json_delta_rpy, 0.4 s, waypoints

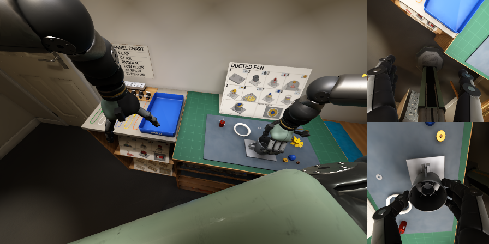R 291 -479 934, 0 1 -100, -89 46 0, 69, tips 0 -44 145, 23 36 146, 0 43 147, -23 37 147. L 405 67 1121, 0 0 -100, 0 -100 0, 126, tips 0 76 145, 23 -74 147, 0 -74 147, -23 -74 147. Base. Camera 125 -23 1469, 59 -17 -79, -28 -96 0

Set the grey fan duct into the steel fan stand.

{"right": {"position": {"x": -0.4, "y": -0.2, "z": -9.2}, "grip": 0.43, "thumb": {"thumb_x": 0.0, "thumb_y": 17.0, "thumb_z": -1.9}, "index": {"index_x": 0.0, "index_y": -7.4, "index_z": -1.0}, "middle": {"middle_x": 0.0, "middle_y": -14.4, "middle_z": -1.1}, "ring": {"ring_x": 0.0, "ring_y": -9.4, "ring_z": -1.0}}, "left": {"position": {"x": -0.2, "y": 0.1, "z": 0.1}, "rotation": {"roll": 0.1, "pitch": 0.0, "yaw": 0.0}}, "base": {"forward": 0.0, "left": -0.1, "turn_left": 0.0}}
